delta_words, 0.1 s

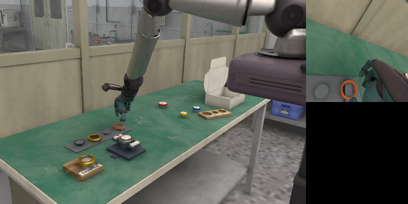R -132 450 1116, -5 100 -2, -37 0 93, 33, tips 16 14 108, 16 80 109, 6 44 74, -10 40 66, -22 39 60. Base. Camera 1303, 1 31 95, 100 -4 0

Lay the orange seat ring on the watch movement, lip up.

R left 1 down 24 close 1t500500500i500500500m500500500r500500500l500500500
